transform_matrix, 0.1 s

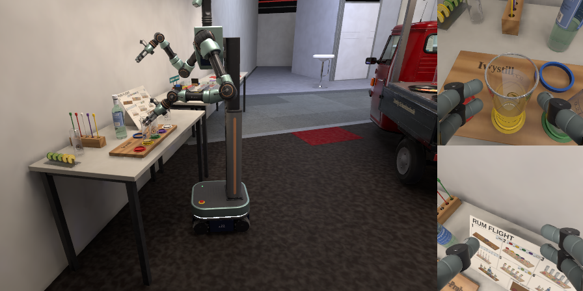R 582 -278 1288, 72 18 -67, 24 -97 0, 66, tips 0 -42 145, 12 41 146, -12 41 147. L 440 287 970, 75 -11 -65, -15 -99 -1, 58, tips 0 38 145, 12 -37 146, -12 -37 146. Base. Camera 80 1846 1430, -4 -92 -38, -100 5 -2
right matrix: 0.650 0.242 0.721 0.582 0.162 -0.970 0.180 -0.278 0.743 0.000 -0.669 1.288; gripper: 0.066; thumb: 0.000 -0.042 0.145; index: 0.012 0.041 0.146; middle: -0.012 0.041 0.147
left matrix: 0.643 -0.150 0.751 0.440 -0.107 -0.989 -0.105 0.287 0.759 -0.013 -0.651 0.970; gripper: 0.058; thumb: 0.000 0.038 0.145; index: 0.012 -0.037 0.146; middle: -0.012 -0.037 0.146
base: 0.000 0.000 0.000

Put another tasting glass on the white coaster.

right matrix: 0.687 0.285 0.668 0.587 0.203 -0.959 0.200 -0.315 0.698 -0.002 -0.716 1.266; index: 0.012 0.041 0.147
left matrix: 0.642 -0.150 0.752 0.424 -0.109 -0.989 -0.104 0.289 0.759 -0.015 -0.651 0.983
